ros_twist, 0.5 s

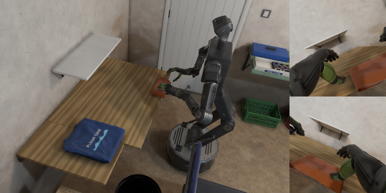R 347 -67 100, 63 35 -70, 74 2 67, 70, tips 15 4 125, 21 90 126, 4 89 125, -12 90 122, -28 92 108. L 368 145 110, 65 -34 -68, -71 3 -70, 70, tips 15 -4 124, 21 -89 125, 4 -89 125, -12 -90 121, -27 -91 109. Base. Camera 153 1670 1327, 18 -74 -65, -95 -29 7

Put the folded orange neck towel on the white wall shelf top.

right_twist: {linear: {x: -0.032, y: -0.042, z: -0.057}, angular: {x: 0.03, y: -0.40, z: -0.01}}
right_gripper: {position: 0.070}
right_thumb: {thumb_x: 0.000, thumb_y: 0.000, thumb_z: 0.000}
right_index: {index_x: 0.000, index_y: 0.000, index_z: 0.000}
right_middle: {middle_x: 0.000, middle_y: 0.000, middle_z: 0.000}
right_ring: {ring_x: 0.000, ring_y: 0.000, ring_z: 0.000}
right_little: {little_x: 0.000, little_y: 0.000, little_z: 0.000}
left_twist: {linear: {x: -0.055, y: -0.094, z: -0.076}, angular: {x: -0.06, y: -0.34, z: -0.02}}
left_gripper: {position: 0.070}
left_thumb: {thumb_x: 0.000, thumb_y: 0.000, thumb_z: 0.000}
left_index: {index_x: 0.000, index_y: 0.000, index_z: 0.000}
left_middle: {middle_x: 0.000, middle_y: 0.000, middle_z: 0.000}
left_ring: {ring_x: 0.000, ring_y: 0.000, ring_z: 0.000}
left_little: {little_x: 0.000, little_y: 0.000, little_z: 0.000}
cmd_vel: {linear: {x: 0.000, y: 0.000}, angular: {z: 0.000}}
